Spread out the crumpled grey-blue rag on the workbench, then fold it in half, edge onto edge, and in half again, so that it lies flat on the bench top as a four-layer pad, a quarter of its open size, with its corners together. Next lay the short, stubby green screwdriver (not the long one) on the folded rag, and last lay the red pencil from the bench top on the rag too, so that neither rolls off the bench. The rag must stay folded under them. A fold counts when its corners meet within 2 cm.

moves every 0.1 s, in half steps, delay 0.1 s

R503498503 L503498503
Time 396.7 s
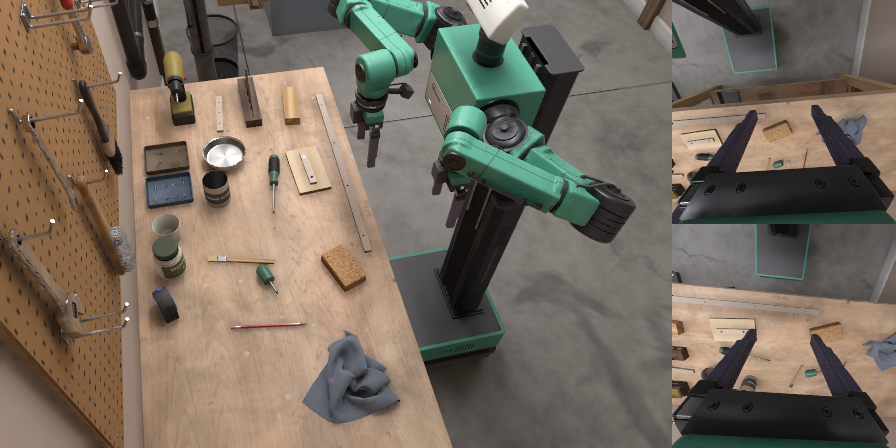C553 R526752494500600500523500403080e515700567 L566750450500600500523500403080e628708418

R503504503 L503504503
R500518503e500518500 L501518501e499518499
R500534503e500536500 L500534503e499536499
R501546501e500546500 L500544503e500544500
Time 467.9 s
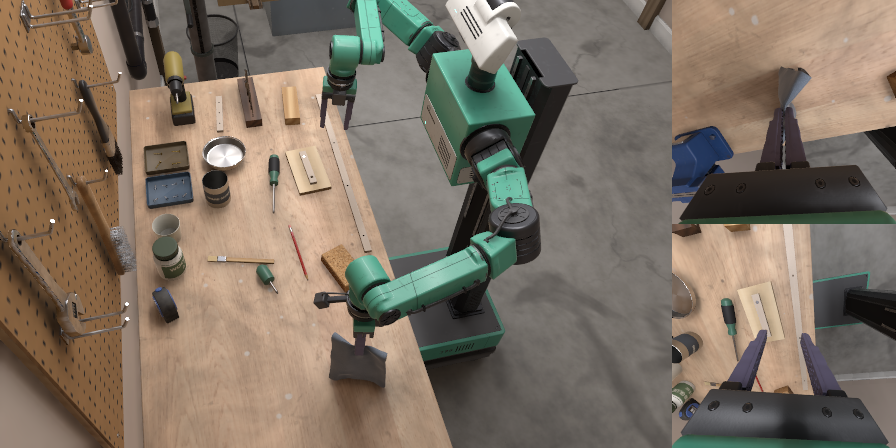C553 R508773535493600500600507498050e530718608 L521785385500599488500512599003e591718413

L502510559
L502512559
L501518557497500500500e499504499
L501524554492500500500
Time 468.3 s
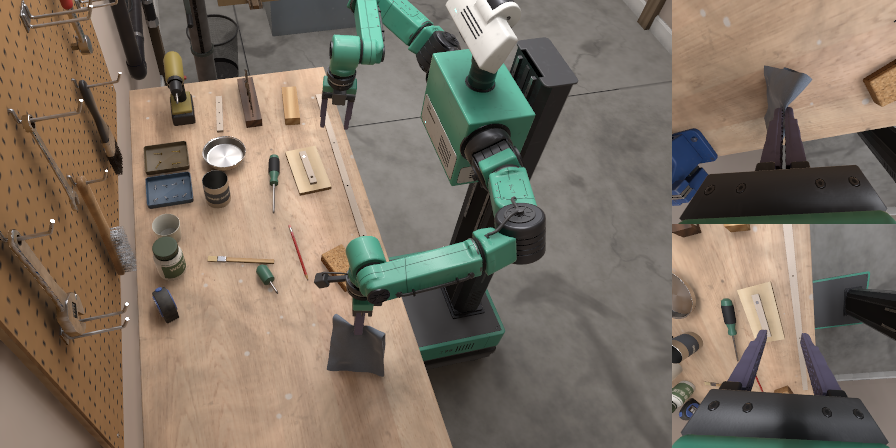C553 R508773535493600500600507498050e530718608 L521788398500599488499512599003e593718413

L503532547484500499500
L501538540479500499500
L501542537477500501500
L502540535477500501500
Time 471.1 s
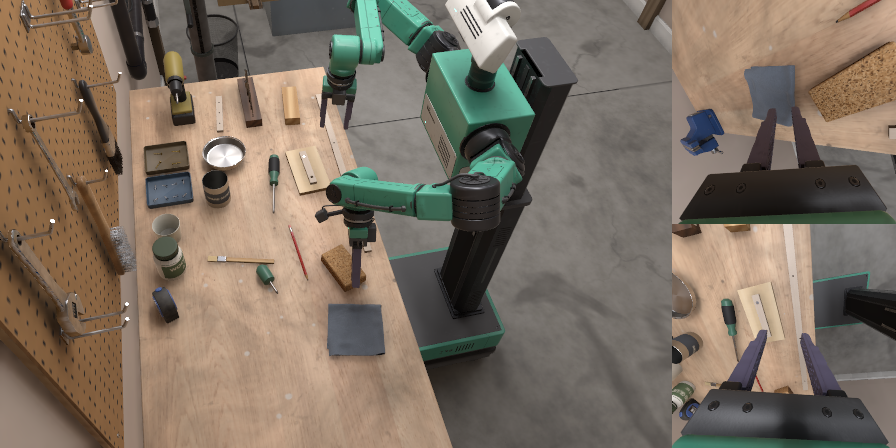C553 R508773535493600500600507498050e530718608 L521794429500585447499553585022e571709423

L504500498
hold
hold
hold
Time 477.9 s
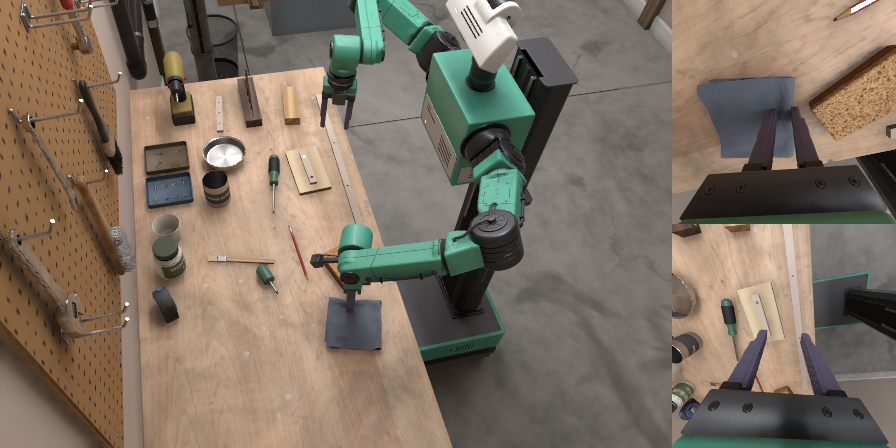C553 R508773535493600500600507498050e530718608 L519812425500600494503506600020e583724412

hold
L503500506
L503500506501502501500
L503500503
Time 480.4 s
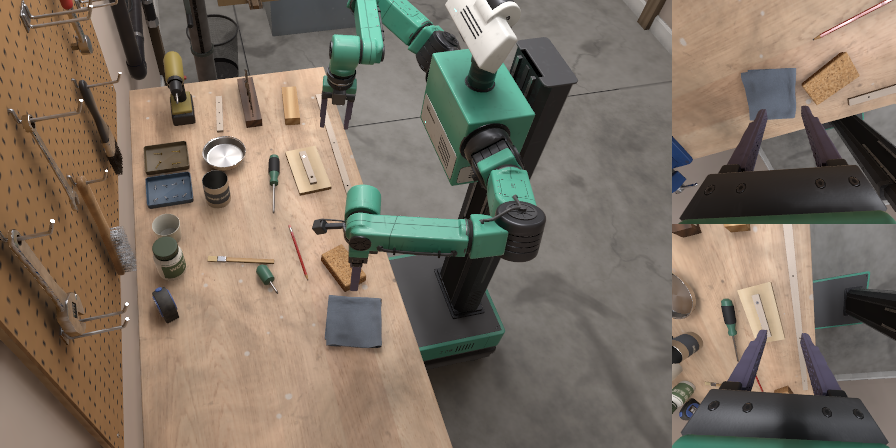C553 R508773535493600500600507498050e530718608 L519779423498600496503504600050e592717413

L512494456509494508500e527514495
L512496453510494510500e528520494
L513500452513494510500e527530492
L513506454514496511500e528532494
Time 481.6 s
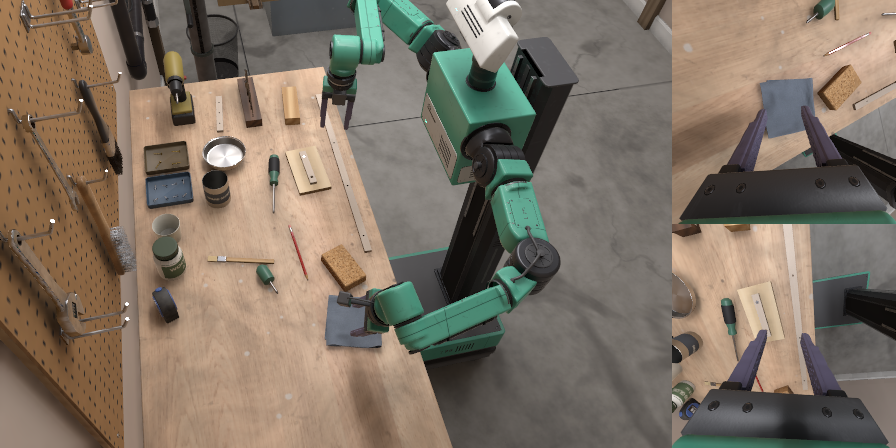C553 R508773535493600500600507498050e529718608 L519788403471589535510467594050e603742409

L439524553512530522500e445546506
L431516561508532521500e439532509
L427508560502532518500e430516510
L426500554496530516500e428506515
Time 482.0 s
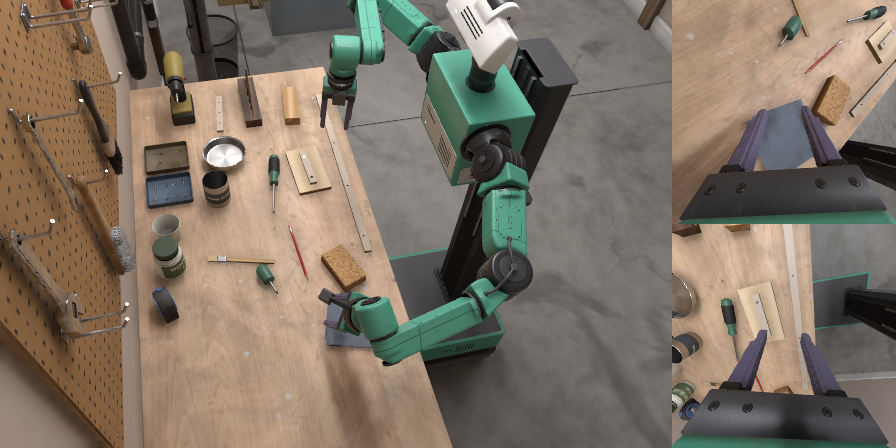C553 R508773535493600500600507498050e530718608 L505795414468580551537461585050e592752411

L429496551489528514500e427498516
L432492551486528512500e427484519
L436492558483528506500e424476525
L444496568476530499500e423468532
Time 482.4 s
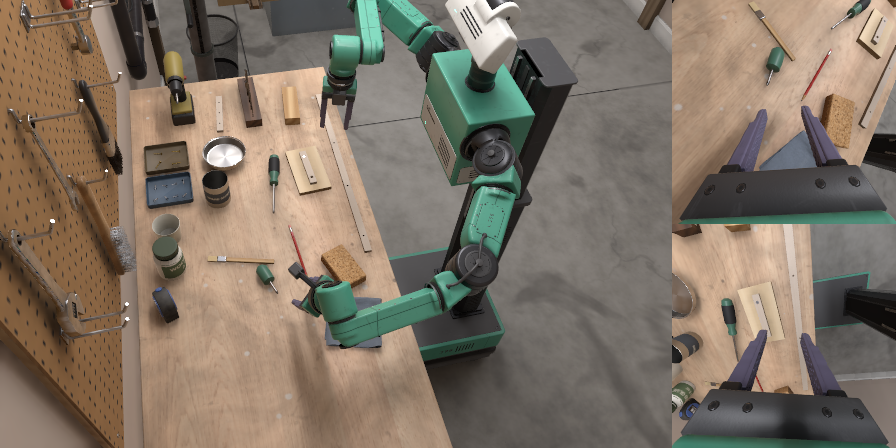C553 R508773535493600500600507498050e530718608 L489795425472580553559471575050e575751414

L454498572470530497500e425468536
L461496565467526494500e430462541
L469490550466522495500e437456540
L473482532465520497500e449456542
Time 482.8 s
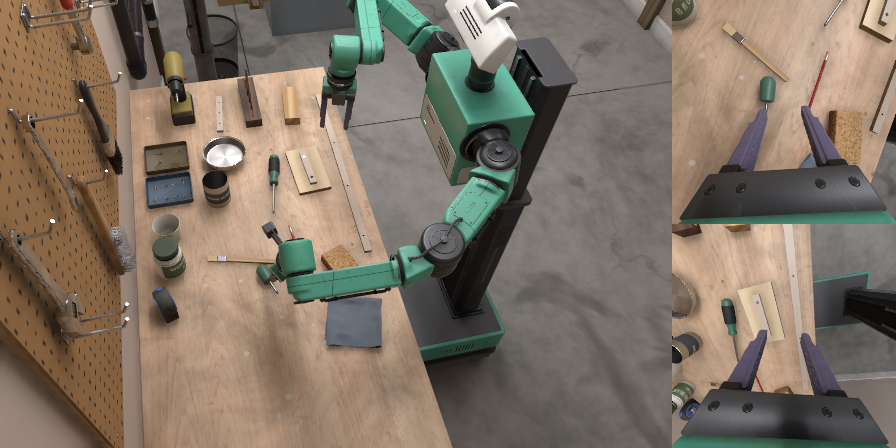C553 R508773535493600500600507498050e530718608 L478794440485590541574483565050e559744422

L476478519465516500500e456458544
L479474510466514501500e463458539
L482472502469510501500e471462536
L486472498472508501500e477466533
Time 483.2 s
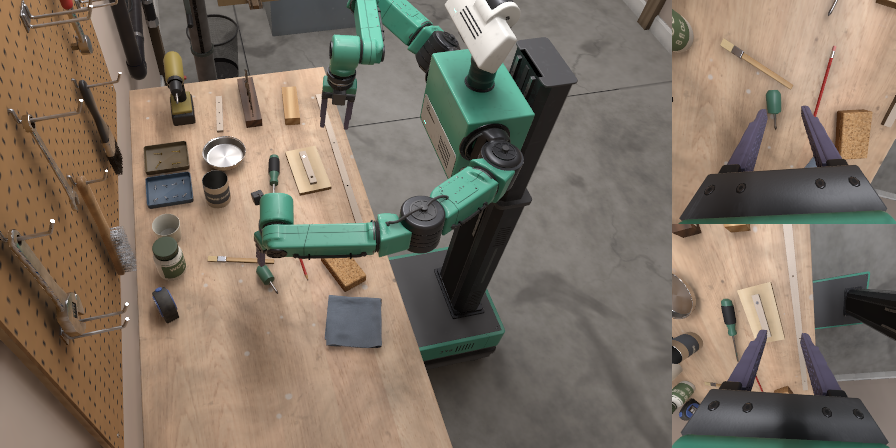C553 R508773535493600500600507498050e530718608 L472790445490598517582498557050e550734430

L489474495476506502500e482472527
L491478495483504503500e491478519
L496484496490502502500e492488514
hold
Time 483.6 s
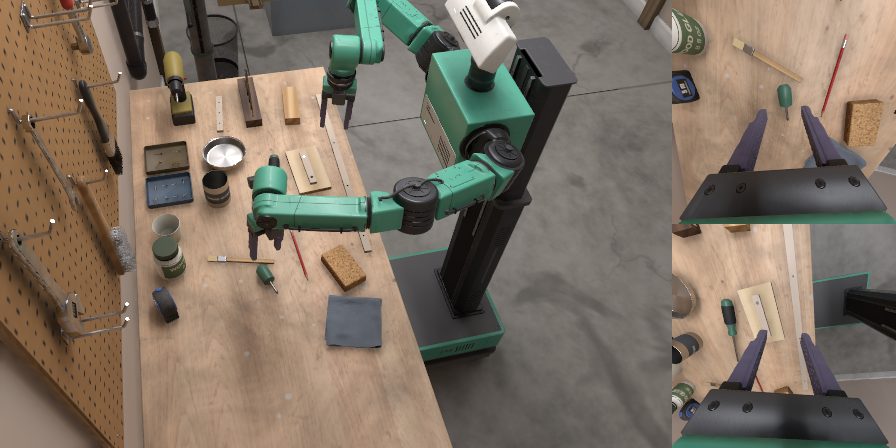C553 R508773535493600500600507498050e530718608 L469785444490599500585509552050e547728436

hold
hold
L501520501499500501500
L500542500496498502500
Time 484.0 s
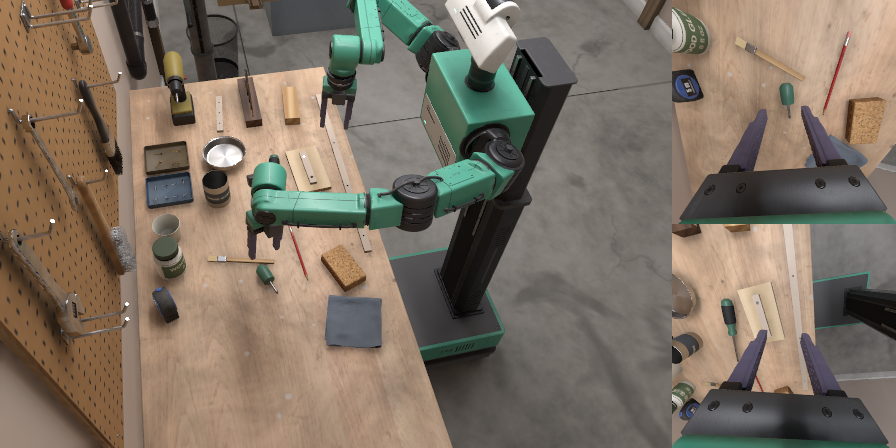C553 R508773535493600500600507498050e530718608 L468785443489599498585510552050e547727436

L500552500496498502500
L500554500496500502500
L500554500496500502500
L500554500496498502500
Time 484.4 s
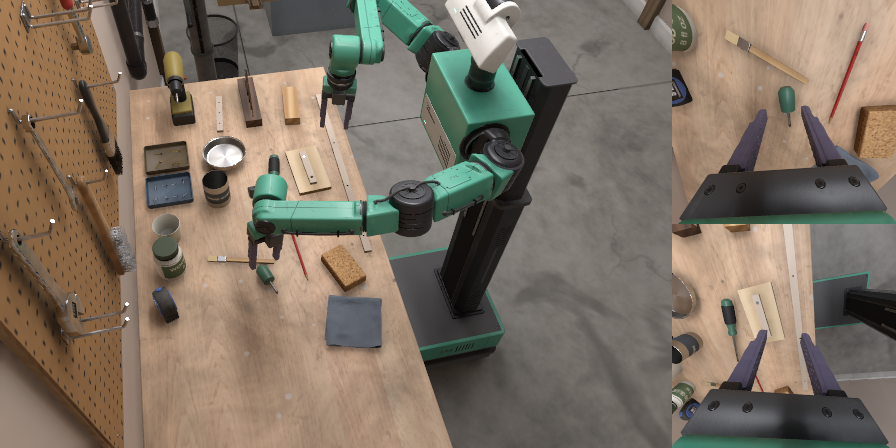C553 R508773535493600500600507498050e530718608 L467796443489599495584512552050e546731436

L500550500
L500546500499500501500
L501542499499500501500
L503534500
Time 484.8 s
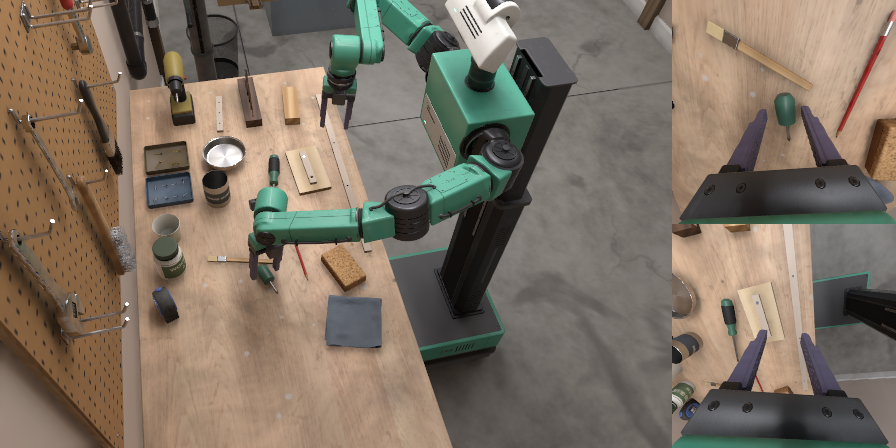C553 R508773535493600500600507498050e530718608 L467808443488599493584514552050e545736437

L503518500
hold
hold
L504498501500500500460
L501498501500500500460
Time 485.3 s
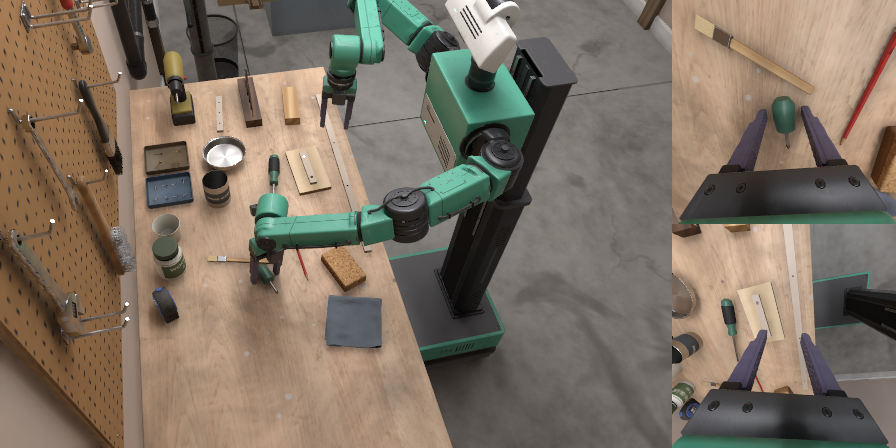C553 R508773535493600500600507498050e530718608 L467811443488599492584514553050e545738437

L501498501500500500460
L503498500500500500469
L503492500
L503466500
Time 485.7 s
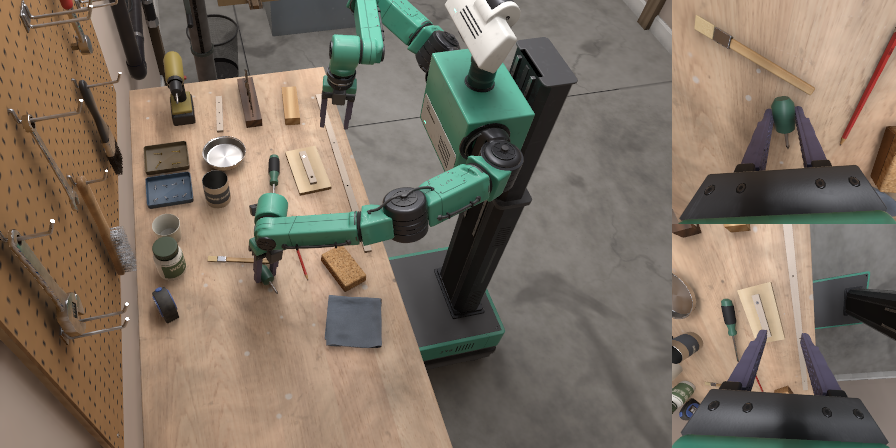C553 R508773535493600500600507498050e530718608 L467811443488599492584514553030e545738437

L507436498500498500500
L524420489503490500500
L545418476504478498500
L574446454506460497500
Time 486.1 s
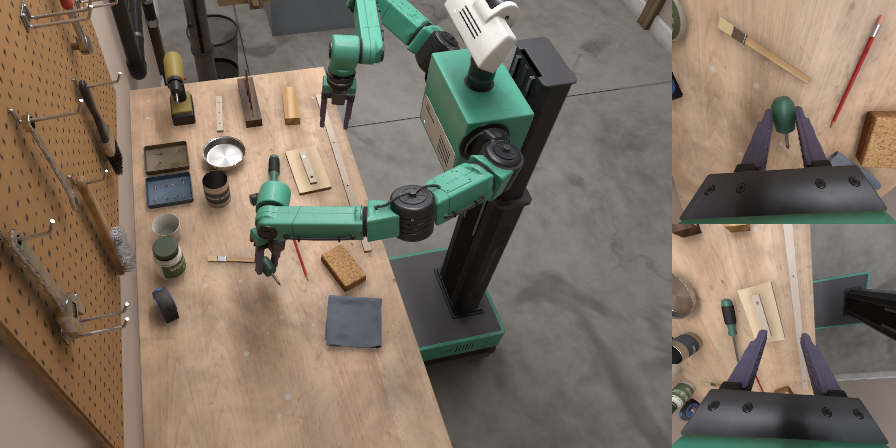C553 R508773535493600500600507498050e530718608 L470798441488599493581514557030e547733434

L597480435510446496500
L610498428511442494500
L613502428510440493500
L610504431508438494500
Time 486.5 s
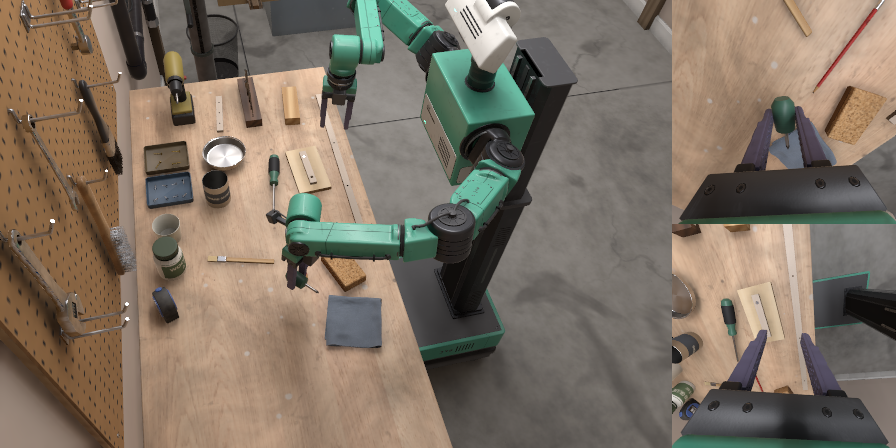C553 R508773535493600500600507498050e530718608 L490793428493600496553508584030e563729420

L609506432507440493500
L602514437505444491500
L589526444504450493500
L557540466503468494500
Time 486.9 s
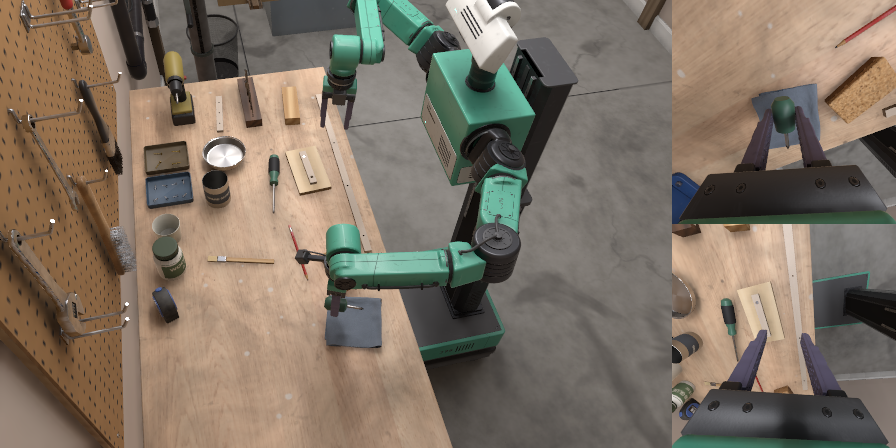C553 R508773535493600500600507498050e530718608 L512796413498600499513501599030e583732411

L525546485
L506530497
hold
hold
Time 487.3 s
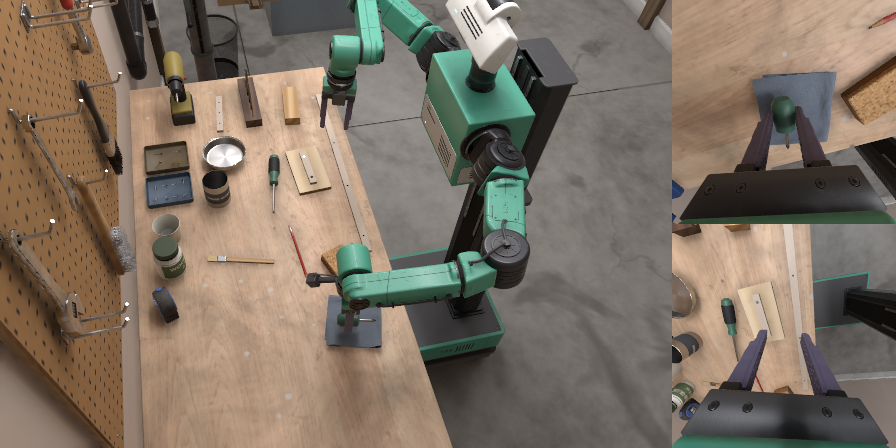C553 R508773535493600500600507498050e530718608 L517804410500600500503500600030e589735410

hold
hold
L501498501500498500500
L501506501
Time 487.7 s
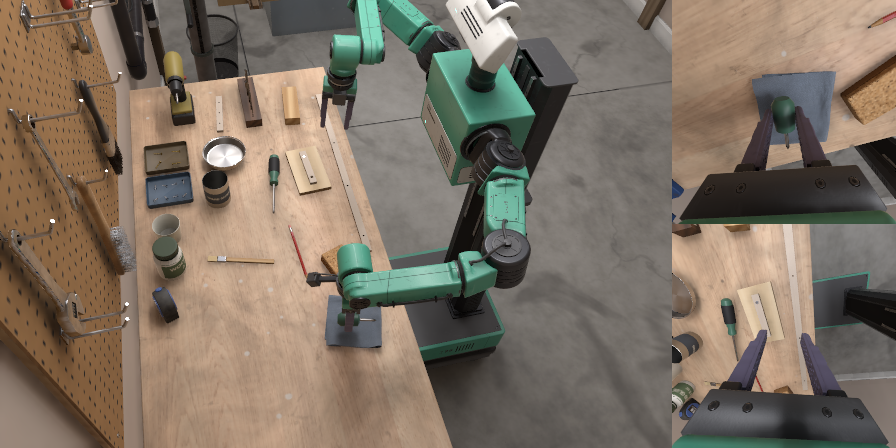C553 R508773535493600500600507498050e530718608 L517803410500600500503500600030e589735410

L501520501
L501526501e496500502
L501526501e493498502
L501516501500500503513
